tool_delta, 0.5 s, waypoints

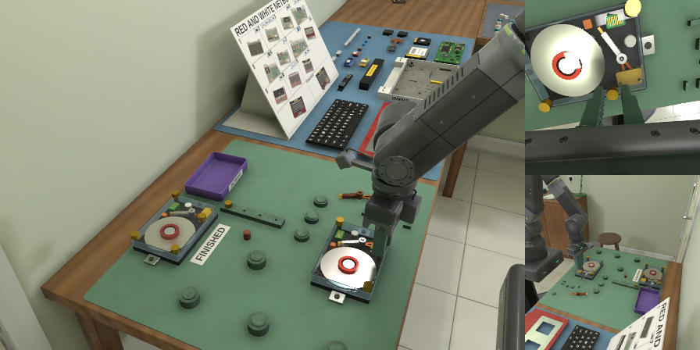R 198 571 574, 0 100 0, 53 0 85, 21. Base. Camera 616, -1 59 81, 100 2 0

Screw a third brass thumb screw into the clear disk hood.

R500500500500500499479 B500500500
